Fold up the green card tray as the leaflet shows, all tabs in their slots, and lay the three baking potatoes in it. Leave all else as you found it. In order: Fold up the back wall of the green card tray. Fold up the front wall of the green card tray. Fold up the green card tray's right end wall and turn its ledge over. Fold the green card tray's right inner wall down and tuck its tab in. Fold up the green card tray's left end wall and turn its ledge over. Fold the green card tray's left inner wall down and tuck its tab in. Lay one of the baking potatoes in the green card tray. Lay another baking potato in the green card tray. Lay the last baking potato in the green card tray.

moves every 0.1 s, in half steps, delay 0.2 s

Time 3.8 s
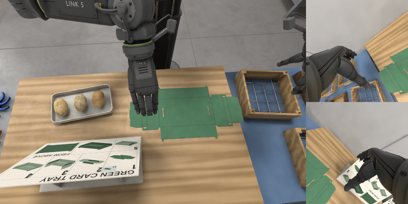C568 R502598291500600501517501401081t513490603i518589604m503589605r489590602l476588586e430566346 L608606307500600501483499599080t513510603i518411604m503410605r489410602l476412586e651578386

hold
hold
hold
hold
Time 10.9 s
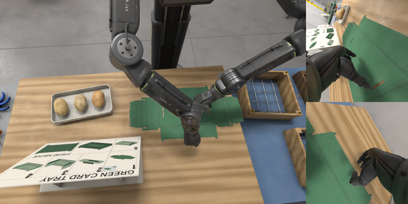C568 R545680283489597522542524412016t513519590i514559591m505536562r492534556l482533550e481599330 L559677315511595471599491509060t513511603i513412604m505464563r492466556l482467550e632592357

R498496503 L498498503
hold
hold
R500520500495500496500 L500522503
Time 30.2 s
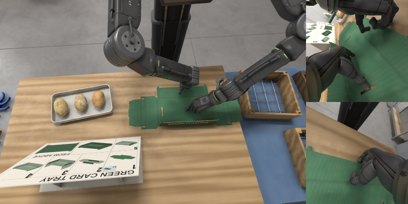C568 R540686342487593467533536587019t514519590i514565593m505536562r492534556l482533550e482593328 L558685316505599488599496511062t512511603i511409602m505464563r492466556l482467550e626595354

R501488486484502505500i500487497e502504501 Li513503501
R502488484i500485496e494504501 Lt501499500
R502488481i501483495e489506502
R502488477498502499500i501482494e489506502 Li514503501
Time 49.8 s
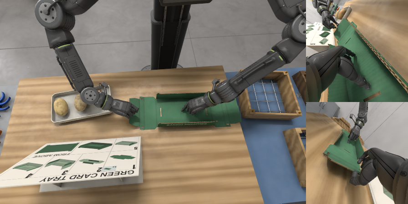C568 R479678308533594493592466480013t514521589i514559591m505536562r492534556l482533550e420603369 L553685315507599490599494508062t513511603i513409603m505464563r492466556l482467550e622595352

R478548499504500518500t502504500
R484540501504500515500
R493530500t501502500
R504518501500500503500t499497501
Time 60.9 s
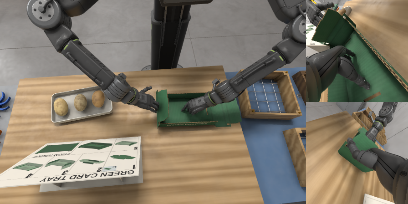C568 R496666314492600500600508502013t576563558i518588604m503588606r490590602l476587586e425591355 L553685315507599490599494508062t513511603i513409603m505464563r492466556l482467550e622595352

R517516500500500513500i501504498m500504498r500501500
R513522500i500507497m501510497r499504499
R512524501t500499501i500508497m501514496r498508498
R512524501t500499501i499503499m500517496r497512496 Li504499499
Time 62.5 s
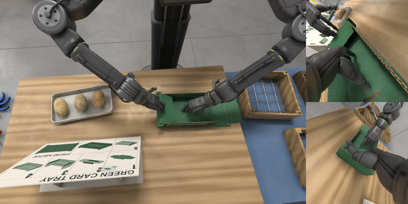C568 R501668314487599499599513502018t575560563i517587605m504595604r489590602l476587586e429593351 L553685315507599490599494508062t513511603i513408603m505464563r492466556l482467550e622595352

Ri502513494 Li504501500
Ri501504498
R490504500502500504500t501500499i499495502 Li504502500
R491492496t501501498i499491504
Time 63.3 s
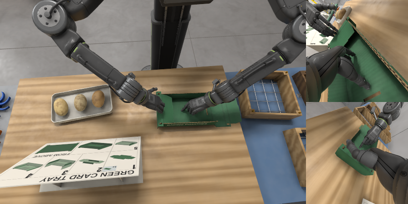C568 R501666313486599500599514502013t575562561i518590604m504585606r489590602l476587586e429591350 L553685315507599490599494508062t513511603i513409603m505464563r492466556l482467550e622595352

R543524482506502525500i500499500
R536538482505502526500 L503516502
R522548484505502524500t500500501 L506516502
R511554486505502524500i500499501 L508516503
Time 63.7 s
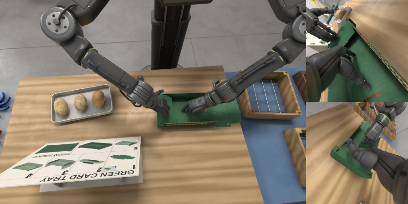C568 R508669310474597504597525502012t576562559i518589604m504585606r489590602l476587586e439593342 L553685315507599490599494508062t513511603i513409603m505464563r492466556l482467550e622595351

R498548489504502518500 L512514504
R488538493502500514500t499499501i499500500 L515514504
R481526498 L518514503
R478516499t500499502i500501500 L518512503i502506502
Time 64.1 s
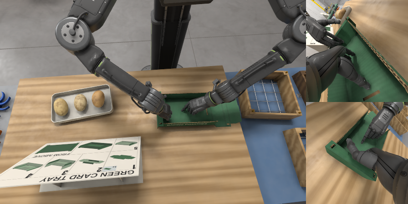C568 R509676308464593506593536502014t575562560i518588605m505589605r489590602l476587586e446596339 L554685315507599490599494508064t513511603i513405601m505464563r492466556l482467550e623595352

R477510500499500504500t500500501i500501499m499494501 L515512504i502508503
R477506500496500505500t500500501 Li502510504
R477502500494498505500t499500501i500497501r500496501 L509510502i502512504
R480500497489496504500i500493503r500494502 L509510502i502513505
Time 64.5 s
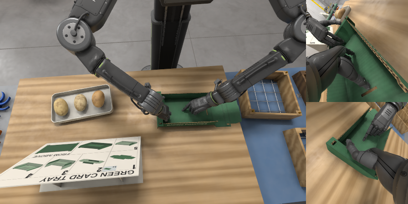C568 R507677308464593505593536502018t575561561i518591603m505592604r489592601l476587586e445596339 L556685315507599490599494508065t513511603i513403600m505464563r492466556l482467550e624595353

R485500496489496504500r500493502 Li502514505
Rt500499501r500491503 Li502515505
Ri499489503r500489503 Li502516505
Rt500499501i499489503 Li503517505
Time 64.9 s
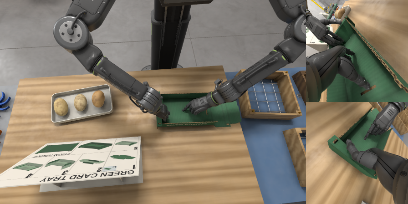C568 R506676308464593500593536503018t575561562i518591604m505592604r490591602l476587586e443595340 L556685315507599490599494508064t513511603i513404601m505464563r492466556l482467550e624595353

Ri498489503r500489502 Li503517505
Ri498492502r500492501 L509512502i503517505
R491502498i498492502r500495500 Li503517505
R491502498496502502500t500501499i498492502r500499500 Li502518505
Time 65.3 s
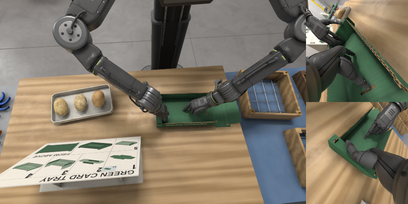C568 R505676307463593499593537503015t574560563i518587605m505588605r490587603l476587586e443595340 L556685315507599490599494508063t513511603i513406602m505464563r492466556l482467550e624595353

R491502496492500501500t501501498r500502499
R491504496487496500500t500499500i499492502r500506499 Li502518505
R491508496484494501500t500499500i500492502r500508498
R488512496482494501500t500498500i500493502r500504499e492498504
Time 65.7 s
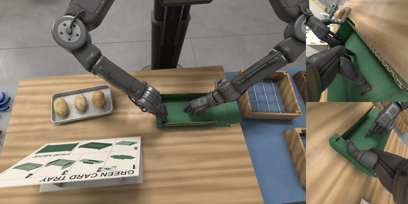C568 R504676307463593496593537502013t575561561i517586605m504587606r490589602l476587586e442595340 L555685315507599490599494508063t513511603i513408602m505464563r492466556l482467550e624595353

R487516498483494502500t500498500r500499500 Li503517504
R486518499484496501500t501498500
R486522499486496502500t502499500i498494502
R486522499
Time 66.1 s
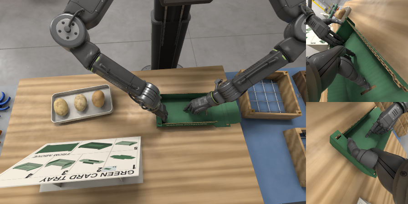C568 R504677307464593489593536502012t575563555i518587605m504587606r490591601l476587586e441594341 L556685315507599490599494508062t513511603i513409603m505464563r492466556l482467550e624595353

R486520499
hold
hold
hold
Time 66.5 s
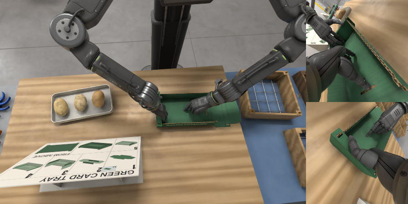C568 R504678306465593486593535502010t576565551i517587605m504587605r490591602l476587586e441595342 L556685315506599490600494508062t513511603i513409603m505464563r492466556l482467550e624595353

R490516500494498505500
R494516501491496506500
R497514500
R499512502
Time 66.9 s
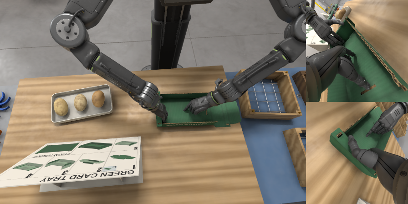C568 R505678306465593486593536502009t577565551i517586605m504586606r490591602l476587586e441595341 L556685315506599490600494508062t513511603i513409603m505464563r492466556l482467550e624595353

R499512502t499501501i502506498l497500500
R500510500i503510496
R502508501495498504500t498501501i504509496
R504504501498500503500t497500501i501504498
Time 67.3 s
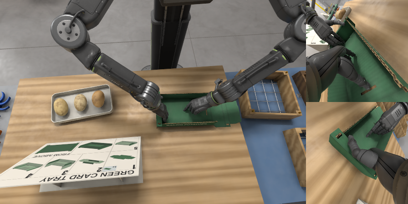C568 R505679307464592485593537502009t577565551i518589604m504585606r490591602l474586587e442595341 L555685315506599490600494508061t513511603i513410603m505464563r492466556l482467550e625595353

R504504501t500498500i499500500
Rt501497500i498499501 Li503514503
Rt500498500 Li502513503
Rt498501500 Li502513503
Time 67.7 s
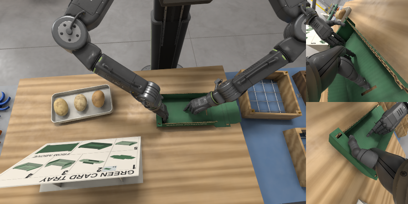C568 R506679306463592485593537502010t577564550i518590604m504584606r490591602l473585587e442596341 L555685315506599490600494508061t513511603i513411604m505464563r492466556l482467550e625595353

R502500501t496503501
Rt495505502 Li502512503
Rt496506502
R504500501t499505502 Li502511503
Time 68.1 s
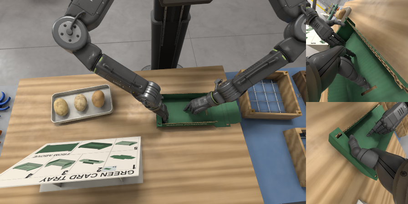C568 R506679307463592484593538502008t574566550i518589604m504584606r490591602l473586587e442596341 L555685315506599490600494508061t513511603i513411604m505464563r492466556l482467550e625595353

Rt503502502 Li502511503
R508496503503500500500t506497501 L509516502
R509492504506502499500t508493499 L506516502i502510503
R512484507511504496500t507490499 L502516501
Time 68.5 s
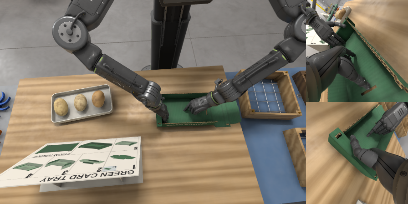C568 R506679307463592485593537502005t577568551i518589604m504584606r490591602l473586587e443596341 L555685315506599490600494508061t513511603i513411604m505464563r492466556l482467550e625595353

R514476511516506492500 L499516502
R512468514518506486500t498499501 L497516500i502509502
R506460515520508483500t495503504 L494516501i502507502
R498454519516506479500 L496518499i502505501
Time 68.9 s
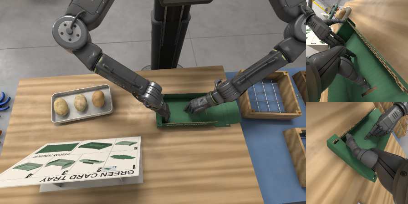C568 R508675309467594493594533502012t581561551i518589604m504584606r490591602l473586587e442595340 L554684315506599490600495508060t513511603i513414605m505464563r492466556l482467550e624595353

R492452521510504480500 L496518499i502503500
R479452522504502478500t498501502 Li502500500
R466458519502500477500t499500502 Li502498499
R455472514502500481500 L502520501i502496498
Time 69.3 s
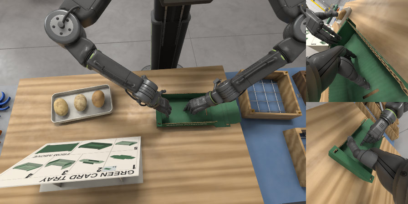C568 R508668312477597499597523502010t577564554i518589604m504584606r490591602l473586587e436592344 L554684315506599490600495508058t513511603i513417606m505464563r492466556l482467550e623595352

R452486507502500487500t499499502 Li502494498
R464494501 Li502493497
Li503492497
Rt500499502 Li503491496
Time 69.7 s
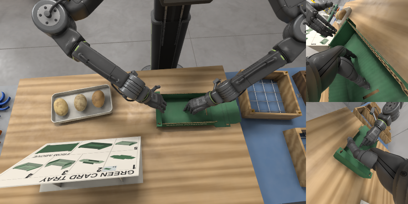C568 R501665314486599499599514502010t576563557i518589604m504584606r490591602l473586587e429591350 L554684315506599490600495508058t513511603i513416605m505464563r492466556l482467550e623595352

Li503490496
Rt500499502 Li503490496
Rt500499502 Li503490496
Li503495497
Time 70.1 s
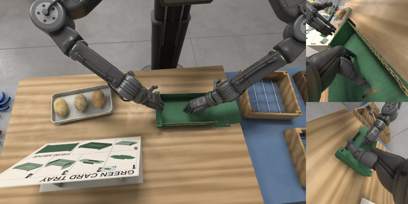C568 R500665313486599500599514502011t576562559i518589604m504584606r490591602l473586587e428591351 L554685315507599490600494508062t513511603i513408603m505464563r492466556l482467550e623595352

R499500502t500499502 Li503497498
hold
R498502503t499499502 Li503498499
Li503499499
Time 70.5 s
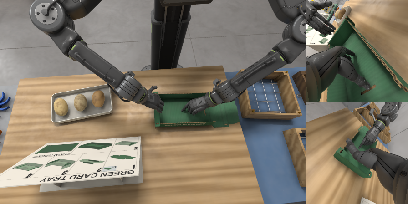C568 R500665313486599500599514502013t576561561i518589604m504584606r490591602l473586587e428591351 L554685315507599490599494508063t513511603i513406602m505464563r492466556l482467550e623595352

Li503500499
Rt499499501 Li503500500
Rt499499501
Rt499499501 Li503501500
Rt500500501 Li502501500
R493502500t500500501 Li502501500
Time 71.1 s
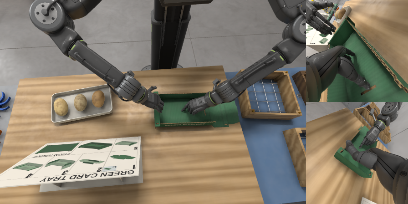C568 R500665314486599500599514502014t574560563i518589604m504584606r490591602l473586587e428591351 L554685315507599490599494508063t513511603i513407602m505464563r492466556l482467550e623595352

R483508500500500503500t500501500e497492500 Li502502500
R478514499t500501498e496494502
R484518498t500502497
R493520500t500502496 Li503502500
R499520502499500502500t500502496 Li503502501
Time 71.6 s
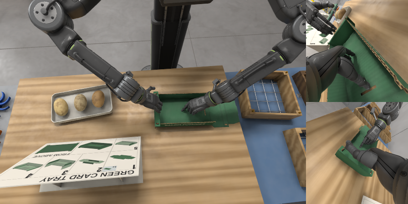C568 R497666313485599500599515502013t574561562i518589604m504584606r490591602l473586587e427590352 L553685315507599490599494508063t513511603i512408602m505464563r492466556l482467550e623595352

R502520501t500502497 Li503503501
Rt500502498 Li503503501
R499518502t500501499 Li503503501
R497518500t501500500i500498501 Li503503501
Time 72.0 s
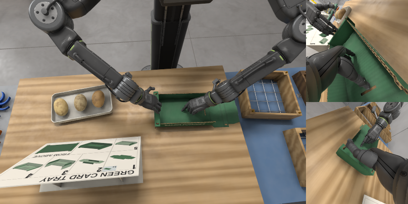C568 R498667313486599499599514502010t574563558i518589604m504582605r490591602l473586587e427591352 L553685315507599490599494508063t513511603i512408602m505464563r492466556l482467550e623595352

R494510501502500504500t501499501i500495502 Li503504501
R494498501503500502500t501498501i500493502
R493490500t502498502
Rt501498502i500498501
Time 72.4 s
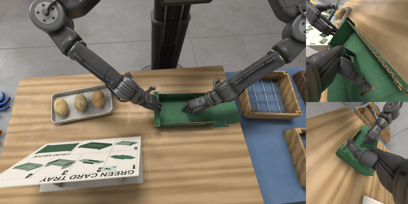C568 R498667313487599499599513502008t575563558i518587605m504581605r490591602l473586587e427591352 L553685315507599490599494508062t513511603i512408602m505464563r492466556l482467550e623595352

Ri500505499 Li503504501
Rt501498501i500506498 Li503504501
R500498503500500500500t500499501i500505498 Li503504501
Rt499499501i500503499 Li503504501
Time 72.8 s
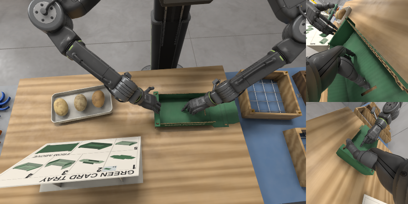C568 R497666313486599500599514502011t576561561i518585606m504583606r490591602l473586587e427590352 L553685315507599490599494508062t513511603i513408603m505464563r492466556l482467550e623595352

hold
R502502501t498500501
R506506499500500503500t499500501
R507512500499500504500t499500502 Li503504501
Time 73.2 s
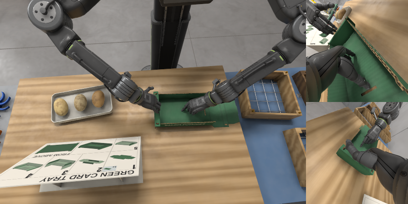C568 R497666314486599500599514502014t575560562i518589604m504583606r490591602l473586587e427590352 L553685315507599490599494508062t513511603i513409603m505464563r492466556l482467550e623595352

R507514500 Li503504501
R504514501 Li503504501
R502516501t500501499 Li503504501
Rt500501498 Li503505501
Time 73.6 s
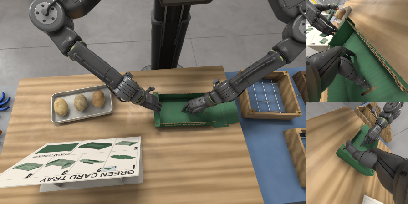C568 R498667314485599499599515502012t574560564i518589604m504581605r490591602l473586587e428591351 L553685315507599490599494508062t513511603i513409603m505464563r492466556l482467550e623595352

Rt500502497
Rt500502497i500501500
Rt500502497
Rt500502497
Rt500501498i500502499
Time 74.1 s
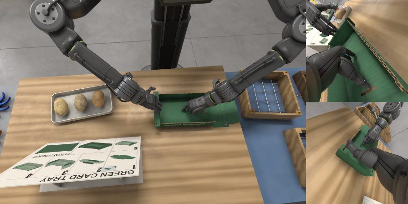C568 R498667314486599499599514502008t574563559i518588605m504580605r490591602l473586587e428591351 L553685315507599490599494508062t513511603i513409603m505464563r492466556l482467550e623595352

Ri500504498
Ri500505498
R499510502t500499501i500506497
R502510501t501499502
Rt501499502
R504508501t501499502i500501500
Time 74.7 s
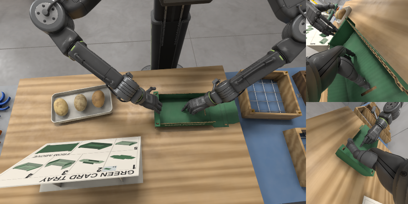C568 R499667314486599499599514502010t575563559i518591604m504579605r490591602l473586587e428591351 L553685315507599490599494508062t513511603i513409603m505464563r492466556l482467550e623595352

R504508501t501498501i500499500
R504510501t501498501
Rt501498501
Rt500499502i500499501
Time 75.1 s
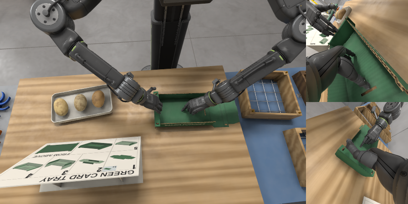C568 R499667314486599499599514502010t576561561i517589604m504577605r490591602l473586587e428591351 L553685315507599490599494508062t513511603i513409603m505464563r492466556l482467550e623595352

hold
hold
Rt499500501i501500500
Rt499500500i500501500
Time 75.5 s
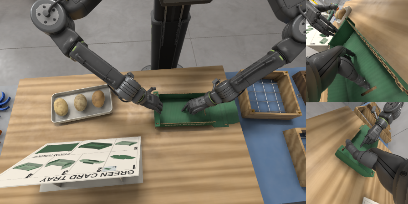C568 R499667314486599499599514502010t575560562i518589604m504576605r490591602l473586587e428591351 L553685315507599490599494508062t513511603i513409603m505464563r492466556l482467550e623595352

hold
Rt500501499
R499508502
R499500502t500501499
R496494502502500501500t500501498 Li504505501
R492488501502500497500
R483488500500500490500
R466494499502500481500t500501499
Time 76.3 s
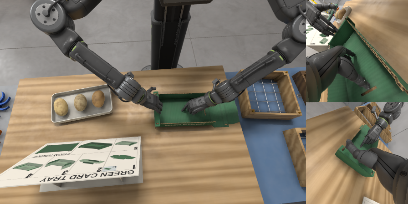C568 R499667314485599500599515502010t575561561i517589604m504580606r490591602l473586587e428591351 L553685315507599490599494508062t513511603i513409603m505464563r492466556l482467550e623595352

R454504498501500476500
R448518499502500471500
R454530498499500472500t500499500
R468540499499502474500 Li503505501
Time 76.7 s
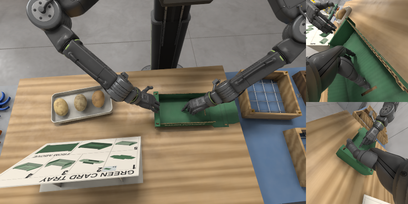C568 R494666313496600500600504502011t575562560i517589604m504583606r490591602l473586587e423591357 L553685315507599490599494508062t513511603i513409603m505464563r492466556l482467550e623595352

R486540499499502482500t500499502
R500530500
R510518500499500494500
R514510501t500499501 Li502505501
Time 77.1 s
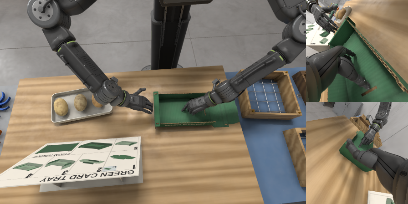C568 R490673313510600500600490501012t575561561i517589604m504583606r490591602l473586587e422595360 L553685315507599490599494508062t513511603i513409603m505464563r492466556l482467550e623595352

R514504501
R512502501
Li502504501
Rt499501500r500501500
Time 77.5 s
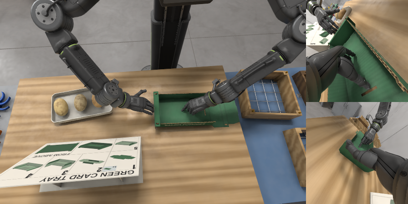C568 R491674313511599500599489501013t575561562i517588604m504583606r490590602l473586587e423597360 L553685315507599490599494508062t513511603i513409603m505464563r492466556l482467550e623595352

Ri501503499r500503500
Rt499501499i501505498r500505500
Ri502506498r499506499
Rt500501499i502508497r499507498
R506500502t500501498i502508496r499508496
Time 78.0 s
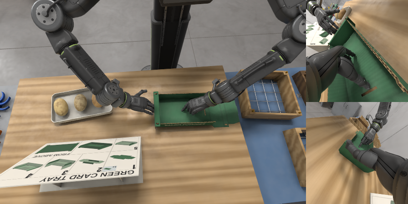C568 R491674313511599500599489501011t574561561i518588605m504583606r490589603l473586587e423597360 L553685315507599490599494508062t513511603i513410603m505464563r492466556l482467550e623595352

R502498501t500501500i501504499r500502499 L506510502t500494501i501508502
R497492500t500500501i500499501r500499500l500501500 L506502502t500490500i500512498
R492478501500500503500t501499501i500499500 L506488502t500489496i500514496e493476490
R487458500500500507500t502499501i500499500r500499501 L507474500t500488489i501513497e496470489
R496444502500500510500t503476519i498501500m500470490r500466497l502474505 L512460501t500488487i501512492e508460493
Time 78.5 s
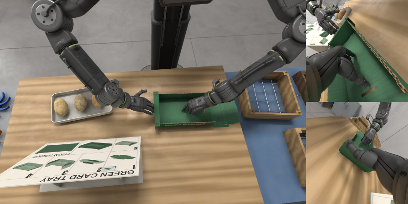C568 R491674313511599500599489501011t574562561i518589604m504583606r490590603l473586587e422596360 L553684315507599490599494508053t513504604i512411603m505464563r492466556l482467550e623594352

R508440503t485453536i497503499m501458476r501446477l507451492 L522450501500498500500t500489491i500511491
R535442503498500509500t457443540i496503499m501462470r502450465l508451474e503470482 L545452503500496503500t500489495i500511492
R563448502497500508500t446452525m503482473r501476463l504471466 L573458502502492507500t501490498i501510496
R590458500497500510500t459471509m502494484r501494476l505492474 L599466501503488512500t501495499i501506499
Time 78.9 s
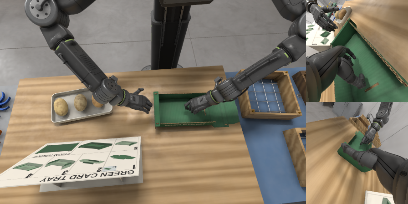C568 R491665313506600500600494501025t572531588i516588604m502548591r490545592l478549587e421591360 L555678315509599490599492509029t513489592i513431593m505464563r492466556l482467550e626588352

R610472502496500512500t474485500i499501500m500497491r500500487l503501488 L619476501504486515500i501505500
R620490502495500514500t488492499m500498494r501499494l502500494 L630484500505486516500i500503500
R625510503493500512500t491496499m500499494r500501496l501500496 L636492502504486515500e574524585
R618530503494500511500t495498499r500501497l501500496 L634500500504486515500t500499500i500501500e560524580
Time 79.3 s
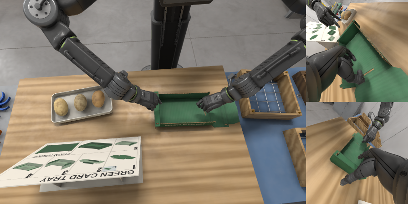C568 R504659313500600498600500501058t520492604i513589604m505537568r491533559l482532554e427590351 L570673315503600492599498515018t514482590i514439591m505464563r492466556l482467550e640589363

R603550502496500509500m500500497 L628508503504486515500i501503500m500500499r500500499e546524569
R583564502497500508500t498500500 L616514502504486515500t500492498i501509497m500500498r500500498l500500498
R560572503495500506500t499500500 L603520502502488514500t500498500i500502500m500500499r500500499l500500499
R540574503 L587526500502488511500t500500501i499497501m500500501l500500501
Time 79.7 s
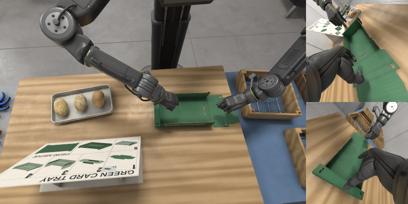C568 R524666313493600496600507501061t514490603i513589604m505537563r492534556l482532550e441594341 L594674315494600495597507523013t514480590i515444591m505464562r492466555l482467550e649593376

R525570504e544534488 L570530503503490510500t500503501m500500501r500500501l500500501
R513562502 L552532501502492507500
R506550502 L533532502501494506500i500499500
R502542501 L519528502
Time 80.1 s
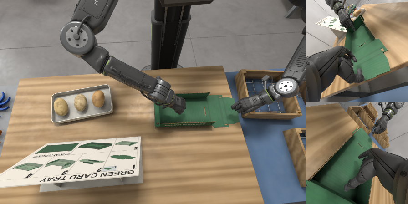C568 R529676313491599495600509501061t513490603i513589604m505537563r492534556l482532550e448600339 L605677315489599496595512528014t514480590i514441592m505464562r492466555l482467550e650597381

R500536503500500500500
R498534503
R498532503
R498526503
